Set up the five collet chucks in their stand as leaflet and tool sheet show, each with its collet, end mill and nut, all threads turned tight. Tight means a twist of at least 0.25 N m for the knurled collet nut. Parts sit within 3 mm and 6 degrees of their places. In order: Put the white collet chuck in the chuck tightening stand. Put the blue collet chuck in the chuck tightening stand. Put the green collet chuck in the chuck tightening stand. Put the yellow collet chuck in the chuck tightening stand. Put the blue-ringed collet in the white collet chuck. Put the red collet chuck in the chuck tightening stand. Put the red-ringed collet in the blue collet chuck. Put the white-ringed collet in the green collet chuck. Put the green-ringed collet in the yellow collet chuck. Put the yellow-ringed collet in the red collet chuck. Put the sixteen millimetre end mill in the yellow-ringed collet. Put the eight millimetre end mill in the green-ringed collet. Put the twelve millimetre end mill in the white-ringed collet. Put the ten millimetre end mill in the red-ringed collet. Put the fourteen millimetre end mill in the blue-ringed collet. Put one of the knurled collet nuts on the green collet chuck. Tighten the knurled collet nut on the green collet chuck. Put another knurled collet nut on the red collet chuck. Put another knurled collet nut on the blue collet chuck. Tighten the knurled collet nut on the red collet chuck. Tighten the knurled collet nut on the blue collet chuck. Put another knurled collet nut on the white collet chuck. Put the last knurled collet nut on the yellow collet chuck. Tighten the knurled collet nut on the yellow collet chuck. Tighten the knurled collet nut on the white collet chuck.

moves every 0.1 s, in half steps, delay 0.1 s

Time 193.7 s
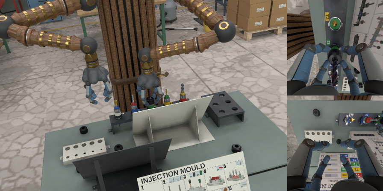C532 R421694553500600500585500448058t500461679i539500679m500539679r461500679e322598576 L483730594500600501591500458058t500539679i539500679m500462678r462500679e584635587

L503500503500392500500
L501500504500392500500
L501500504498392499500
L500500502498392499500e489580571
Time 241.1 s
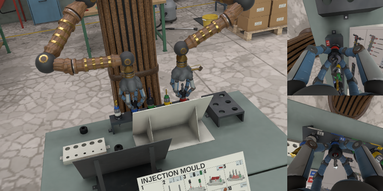C532 R458730588500600500592500461042t500469678i532500678m500531678r470500678e355651582 L532730605500600500573500432041t500530678i532499678m499469677r471500677e619610633

R500496502500588500500i481500491m501482491r518499491e501554547 L499496502502586500500
R499496502500594500500 L500496502502594500500
R500496502500602500500 L501496504500604500500
R500498502500608500500 L499496504500606500500
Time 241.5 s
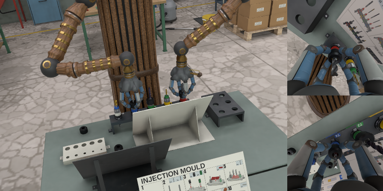C532 R458730588500600501545501410042t500469678i532499678m500531678r470500678e354663593 L532730605500600500510500401041t500530678i532499678m499469677r471500677e612596620

R499498502500608500500 L499496502500606500500r517497492
R500496502499602502500e531568577 L500496502500602500500
R500496502499596502500 L500496502500598500500e451454459
R500496502498594500500 L500496502500594500500e477480483
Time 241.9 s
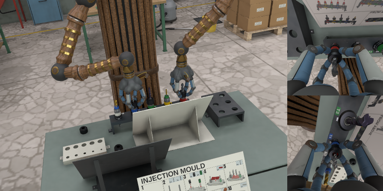C532 R458730588500600501467501406042t500469678i532499678m500531678r470500678e359680612 L532730606500600500436500423042t500530678i532499678m500469677r471499677e600581607

R500496502498594500500 L500496502500594500500e493494496
R500498502499594502500 L500496502500576500500t500493497i490501495m500510495r509499496e498496499
R500498502499594502500 L498496500500538500500t500499500i499500500m500501500r501500500
R499496502498584500500e535524541 Lt500501500i501500500m500499500r499500500
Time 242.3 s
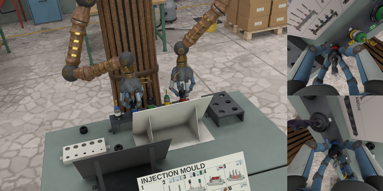C532 R458730588500600501413500451042t500469678i532499678m500531678r470500678e368691629 L532730606499600500404500473042t500531678i532499678m499469678r470499678e597579605

R498496500498550500500 Lt500502500i501500500m500499500r499500500
R498498500500516500500 Lt500502499i502501499m500499499r499500499
Lt500502499i502500499m500498499r498500499
Lt500505500i505501500m501495500r495500500
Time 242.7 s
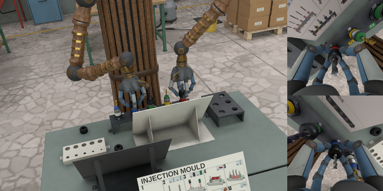C532 R458730588500600501402500481042t500469678i532499678m500531677r470500678e373695635 L532730606500600500403500474047t500533678i534499678m499466678r468499678e597579605

Lt500505501i504501501m501494501r494500501
Rt500508497i488500495m501488495r512499495 Lm501497501
Rt500502499i497500499m500497499r503500499 Lm500499501r497501501
Rt500499500i501500500m500501500r499500500 L499500502500488500500t500501500i501500501
